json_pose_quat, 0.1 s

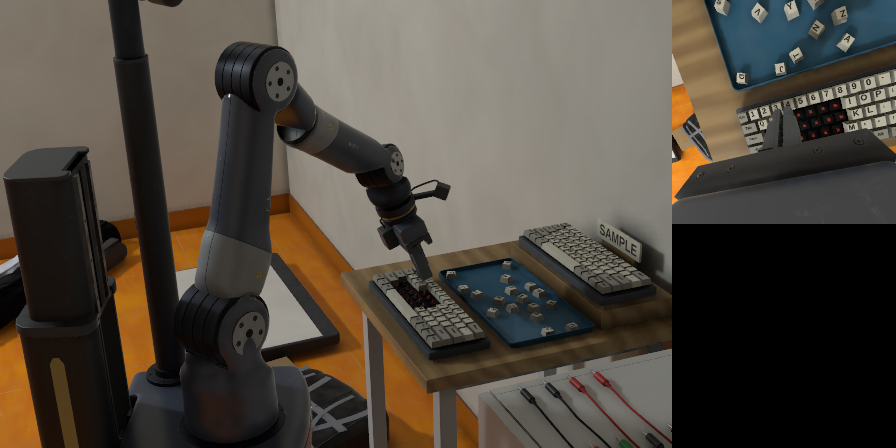R 377 312 55, 32 10 -94, 32 -95 1, 3. Camera 300 -1347 816, -4 93 -37, 100 2 -6
{"arm": {"position": [0.377, 0.312, 0.055], "rotation": [0.025, -0.972, -0.162, -0.170], "gripper": 0.003}}

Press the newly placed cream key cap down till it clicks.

{"arm": {"position": [0.377, 0.312, 0.053], "gripper": 0.006}}
